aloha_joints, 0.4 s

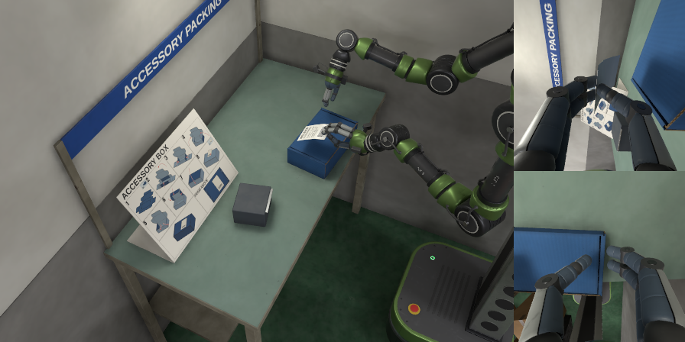R joints 0 34 68 41 -94 91, 693 -152 962, 13 1 -99, 3 -100 0, 21, tips 0 -20 145, 12 19 147, -12 19 147. L joints -28 -4 104 -23 -57 33, 614 48 1007, 100 -1 -4, -4 -2 -100, 0, tips 0 4 143, 12 -7 147, -12 -7 147. Torso joints 701. Base. Camera 191 1211 2259, 34 -55 -76, -88 -47 -5
[-0.496, -0.074, 1.816, -0.403, -1.002, 0.583, 0.00, 0.000, 0.004, 0.143, 0.012, -0.007, 0.147, -0.012, -0.007, 0.147, 0.007, 0.590, 1.185, 0.710, -1.646, 1.584, 0.17, 0.000, -0.020, 0.145, 0.012, 0.019, 0.147, -0.012, 0.019, 0.147, 0.701, 0.000, 0.000, 0.000]

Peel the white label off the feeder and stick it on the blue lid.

[-0.656, 0.058, 1.605, -0.448, -1.013, 0.665, 0.00, 0.000, -0.020, 0.129, 0.012, 0.015, 0.135, -0.012, 0.017, 0.133, 0.006, 0.588, 1.187, 0.710, -1.646, 1.586, 0.17, 0.000, -0.019, 0.145, 0.012, 0.018, 0.147, -0.012, 0.019, 0.147, 0.701, 0.000, 0.000, 0.000]
